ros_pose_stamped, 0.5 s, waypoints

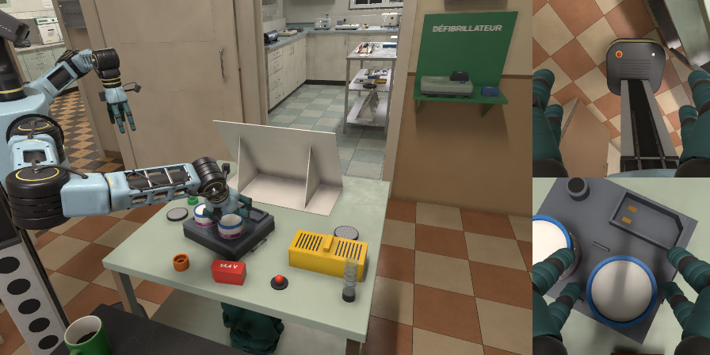R 444 -446 105, 41 41 -82, 70 -72 0, 79, tips 18 -48 131, 19 48 131, -19 48 131, -19 -48 131. L 332 107 248, 0 0 -100, 0 -100 0, 112, tips 19 66 131, 19 -66 131, -19 -66 131, -19 66 131. Base. Camera 91 -1162 632, 49 73 -47, 82 -58 -5
right_pose: {position: {x: 0.4438, y: -0.4458, z: 0.1053}, orientation: {x: -0.883, y: -0.357, z: -0.281, w: 0.116}}
right_gripper: {position: 0.0792}
right_thumb: {thumb_x: 0.0185, thumb_y: -0.0479, thumb_z: 0.1310}
right_index: {index_x: 0.0186, index_y: 0.0475, index_z: 0.1311}
right_middle: {middle_x: -0.0186, middle_y: 0.0480, middle_z: 0.1310}
right_ring: {ring_x: -0.0186, ring_y: -0.0477, ring_z: 0.1313}
left_pose: {position: {x: 0.3315, y: 0.1067, z: 0.2478}, orientation: {x: -1.000, y: 0.000, z: 0.001, w: 0.000}}
left_gripper: {position: 0.1117}
left_thumb: {thumb_x: 0.0186, thumb_y: 0.0661, thumb_z: 0.1310}
left_index: {index_x: 0.0186, index_y: -0.0660, index_z: 0.1311}
left_middle: {middle_x: -0.0186, middle_y: -0.0660, middle_z: 0.1311}
left_ring: {ring_x: -0.0186, ring_y: 0.0661, ring_z: 0.1310}
base: {forward: 0.0000, left: 0.0000, turn_left: 0.000}

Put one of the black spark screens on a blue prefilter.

right_pose: {position: {x: 0.4063, y: -0.3998, z: 0.1465}, orientation: {x: -0.834, y: -0.497, z: -0.230, w: 0.059}}
right_gripper: {position: 0.0798}
right_thumb: {thumb_x: 0.0185, thumb_y: -0.0477, thumb_z: 0.1309}
right_index: {index_x: 0.0186, index_y: 0.0479, index_z: 0.1310}
right_middle: {middle_x: -0.0186, middle_y: 0.0481, middle_z: 0.1309}
right_ring: {ring_x: -0.0186, ring_y: -0.0475, ring_z: 0.1311}
left_pose: {position: {x: 0.3315, y: 0.1067, z: 0.2477}, orientation: {x: -1.000, y: 0.000, z: 0.000, w: 0.000}}
base: {forward: 0.0000, left: -0.0001, turn_left: 0.000}
